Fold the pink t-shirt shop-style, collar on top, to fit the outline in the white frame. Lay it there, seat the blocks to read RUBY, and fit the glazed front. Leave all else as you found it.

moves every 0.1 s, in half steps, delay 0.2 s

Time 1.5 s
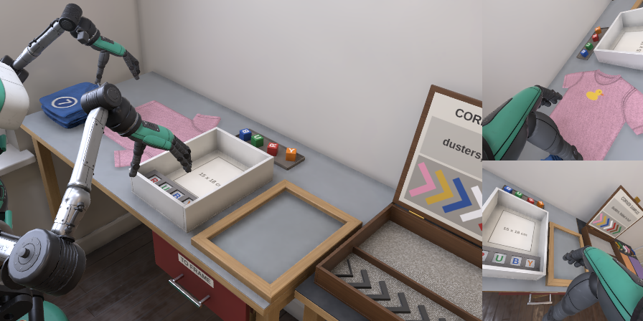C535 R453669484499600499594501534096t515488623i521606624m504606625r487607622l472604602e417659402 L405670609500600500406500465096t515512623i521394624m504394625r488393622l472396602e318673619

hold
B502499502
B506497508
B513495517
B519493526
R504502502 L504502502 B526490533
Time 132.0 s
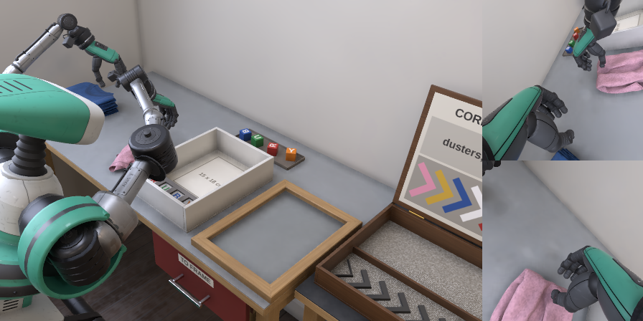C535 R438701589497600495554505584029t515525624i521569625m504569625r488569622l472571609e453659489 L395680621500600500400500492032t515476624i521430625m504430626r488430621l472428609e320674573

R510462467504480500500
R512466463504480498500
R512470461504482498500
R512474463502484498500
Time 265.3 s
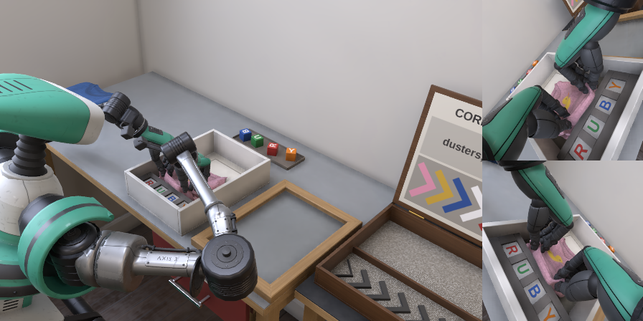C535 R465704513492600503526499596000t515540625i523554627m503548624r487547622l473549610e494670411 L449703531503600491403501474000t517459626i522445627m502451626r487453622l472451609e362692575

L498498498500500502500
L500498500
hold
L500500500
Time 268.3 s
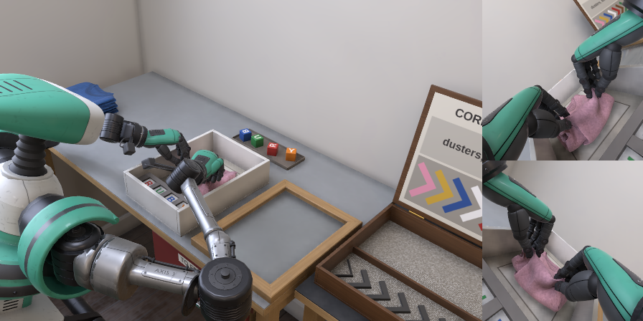C535 R476704524508590543533457584000t515540625i523554627m502549624r487547622l473549610e492678402 L461703542543590508416543468000t517459625i522444627m501451627r487453622l472451609e352700574

R500500502
hold
R500500500
hold
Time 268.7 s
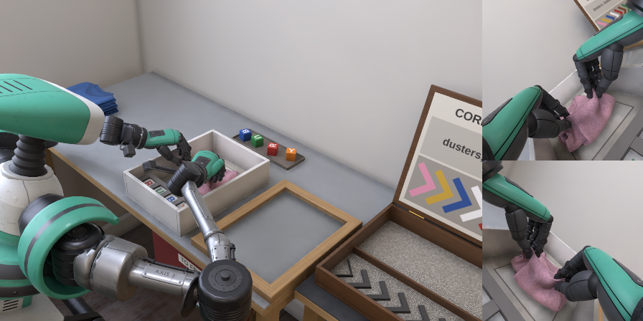C535 R477705524509589545534455583000t515540625i523554627m502549624r487547622l473549610e492678402 L461703543545589509417546468000t517459625i522444627m501450627r487453622l472451609e351700574

R500500500498500500500 L500500500500500502500
R498502500496498500500e500490504 L500502498498500504500
R498504500492498502500 L500502498496502508500
R496504498488496505500 L498504498495502512500
R496506498486496505500 L496506498495504514500
R496506498486496505500 L498506498495504514500
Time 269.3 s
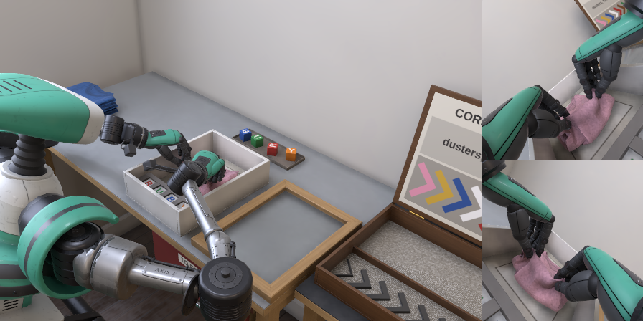C535 R477705524508590542533458584000t515540625i523554627m502549624r487547622l473549610e492677402 L461704542543590507416543468000t517459625i522444627m501451627r487453622l472451609e351699574

R498508498484496505500 L498506498495504514500
R496508498484496505500 L498508498495504516500
R494508500484496505500 L496510498495504516500
R496510500482496505500 L498510498495504516500
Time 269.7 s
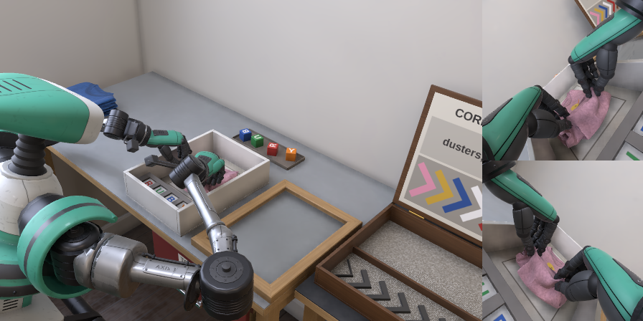C535 R476707523503595532532469590000t515540625i523554627m502549624r487547622l473549610e493675406 L460706542532595502411531468000t517459625i522444627m501451627r487453622l472451609e354697575

R496510500482496507500 L498510498495504516500
R496508498484496505500 L498508498495504516500
R496508498486496505500 L498508498495504516500
R496510498486496505500 L498510500497504514500
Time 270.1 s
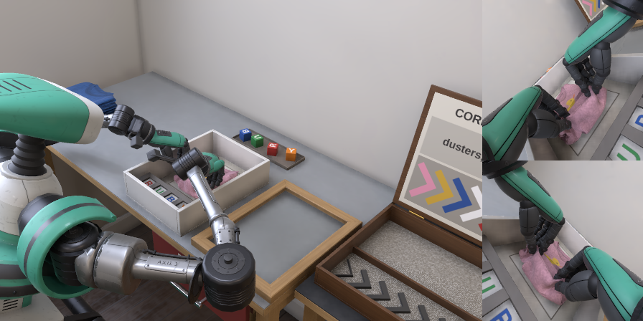C535 R475709523498598521531481593000t515540625i523554627m502548624r487547622l473549610e494674410 L459708541521598498407520470000t517459625i522444627m502451626r487453622l472451609e357696575

R496512500486496505500 L498512500497504514500
R496510500486496503500 L498512498497504514500
R496510500486496503500 L498510496497504512500
R496510500488496503500 L498508498497502512500
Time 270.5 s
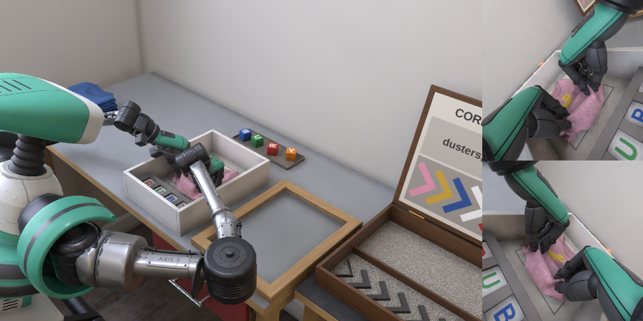C535 R474711523494599511528491595000t515540625i523554627m502548624r487547622l473549610e494673413 L458710541511599494404509472000t517459625i522444627m502451626r487453622l472451609e360695574

R496510500490498503500 L498508500497502510500
R498506500492498502500 L498508500498502508500
hold
L500502500
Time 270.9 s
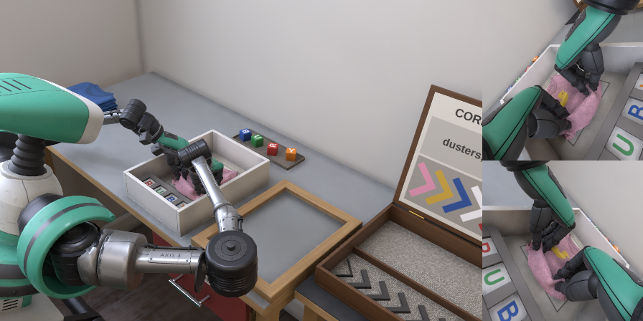C535 R473713522492600503527499596000t515540625i523554627m502548624r487547622l473549610e495673416 L458712540504600492403501474000t517459625i522444627m502451626r487453622l472451609e362695574

hold
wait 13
R500500500t505535481i496477489m502494496r500502500l499502500 Lt503463481i497523490m503509494r500498500l500498500
R500498500t502515492i498492496m501503499r500508500l498509501 Lt500484492i499509496m502497498r500492500l499493501
Rt501494499i499508499m500514501r499520502l499516500 L498500500t498507498i499492499m502487499r500480502l499482501
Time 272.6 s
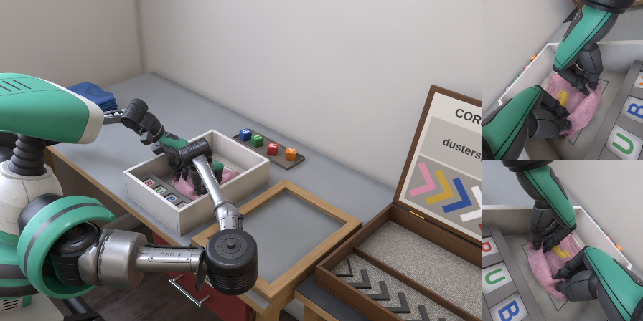C535 R473713522492600502526500597000t515540625i523554627m503549624r487547622l473550610e495673417 L458712540502600492403500474000t517459626i522444627m502451626r487453622l472450609e362695574

R500496500t500486500i499512499m501516501r500515501l500515500 L498498500t497514499i498490499m501487500r500486500l500486500
R500496500502502500500t501484501i498512498m502516501r501508499l501509499 L500496500t498516500i498489498m501486500
R500496500m502511501r501504499l501505499 L500496500498500500500t499510500i499492498m501489499r500496499l501495499
R500496500t500497500i498505499 L500496500t500503500i499494499m501494500
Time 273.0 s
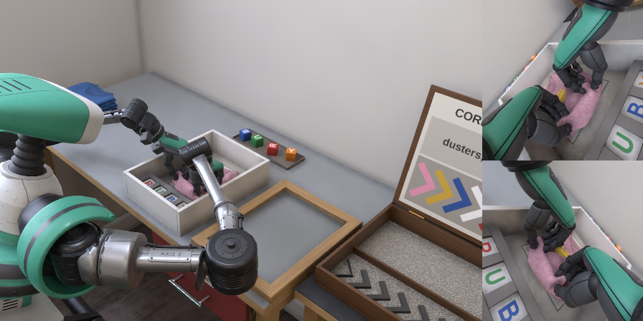C535 R473713522492600502526500596022t515529624i522566626m504565624r488564622l472566610e495673417 L458712540502600492403500474021t515471624i521435626m504436625r487436622l472434610e362695574

Rt500501500i499502499 L500496500t500499500i500499500m500500501
R500496500i499499500 L500496500i501502501
Ri500498500m500501501 Lt501491498i501501500m500501499r500501500l500501500
Ri500497500m500500501 L500498500t502482495i500506498m500503498r500502500l500502500
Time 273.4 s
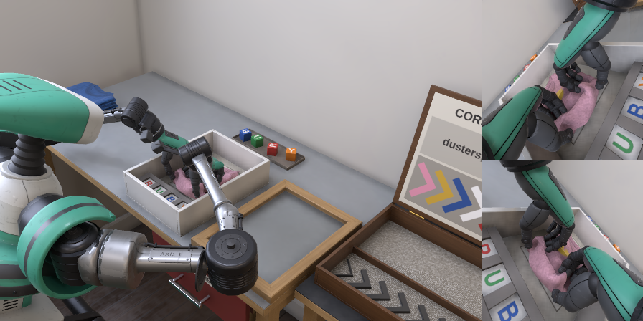C535 R473712522492600503527499596029t515526624i520571624m505570625r488567622l473569609e495673416 L458711540502600491403500474027t515473624i521431625m504432626r487433622l472431609e362695574

Ri500497500m500499501 Lt500502500i500499500m500501500r501500500l500501500
Ri500496500 Lt500501500i500501500m500502500r500503500l500503500
Rm500499500 Lt500496499i500504500m500503500
Ri500497500 Lt501490497i500506499
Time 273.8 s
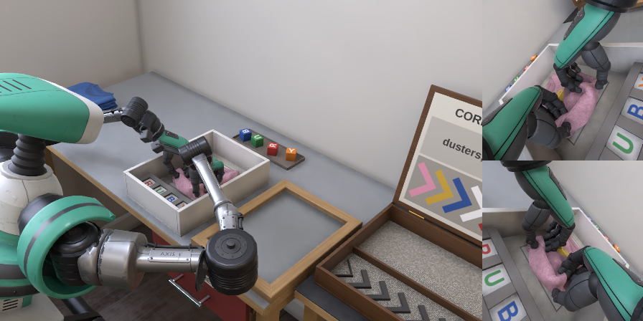C535 R473712522492600503527499596027t515527624i520568625m505568626r488567622l473569609e495673416 L458711540502600491403500474019t516467623i521433624m504434625r488435622l472433609e362695574

Rt500501500i501500500m499499500r500498500l500498500 Lt500493499l500502500
Rt500507498i500498499m499498499r500495500l500496500 Lt500500501i500501500m500501500r500502500l500502500
R498494500t501512497i500495499m500496499l500496500 L500496500t499504502i500499501l500502500
R498486498 L500486500t499505502r500503500l500502500
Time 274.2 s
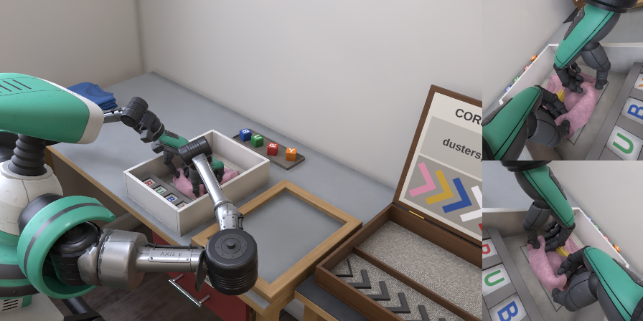C535 R473712522492600503527499596023t515529624i521566625m504567625r488565622l472567609e495673416 L458711540502600491403500474008t516460621i521438624m504437624r487438622l472436609e362695574

R498476498t500505499 L500476500l500502500
R500470498t499500501r500498500l500498500 L498470498t500503501
R500466500498498500500t499497501i500501500 L498468498m500500501r500501500l500501500
R500464500t500496501r500498500l500498500 L500464498502500500500t500502501i500499501
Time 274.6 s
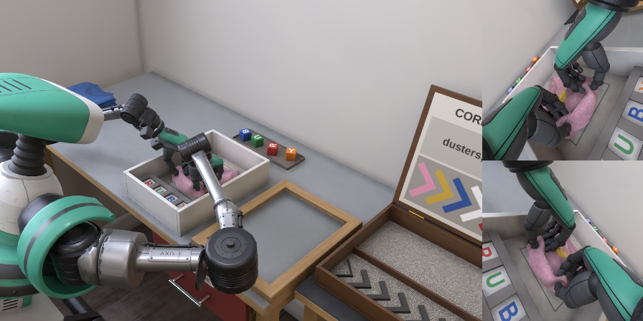C535 R473708522492600503527499596011t516537622i521562624m504563624r488562622l472564609e495671416 L458707540502600491403500474013t515464623i521437625m504437624r487440622l472438609e363693574

R500462498t500497501i500501501l500498500e498478504 L502462500
R502460496500504500500t500497501i500501501m500500501 L502460500t500505500m500499500r500496500l500497500
R504458494502508500500t500493502i500503501m500503501r500507500l500507500 L502462504502500500500t500507500i500498500m500496500r500492500l500492500
R508462492502512498500t500494501 L504464508504498500500e510474501
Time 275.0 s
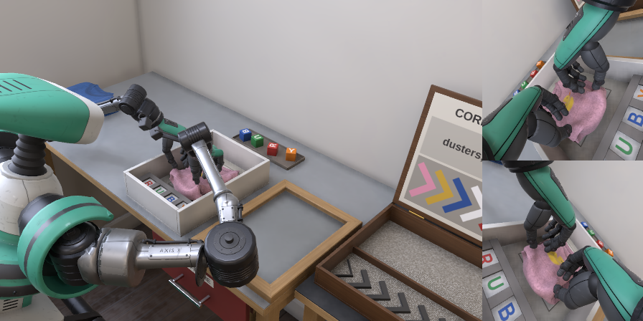C535 R473701522492600502527500596016t515533623i521564625m504563625r488560622l472561609e495668417 L458700540502600492403500474016t515467624i521436626m504437625r487440622l472438609e366690574

L504478504m500498500
Li500499500
R500500500
hold
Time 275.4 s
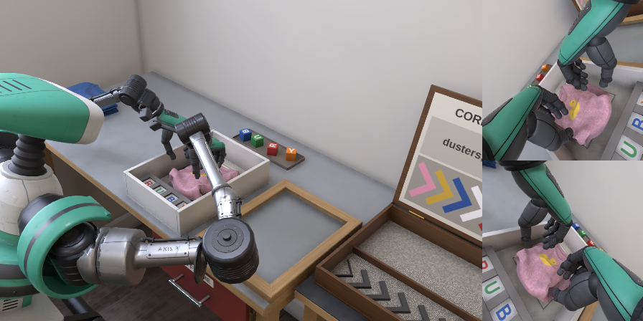C535 R474696521493600504532499595024t515527624i521566626m504566625r488567622l472569609e494666416 L459695541502600493404501473025t515473624i521434626m504433625r487433622l472431609e368686574

L500498500
R502494496500502500500 L502492502
R508486492502506498500 L506484508
R511480487502510498500 L511478511502498500500
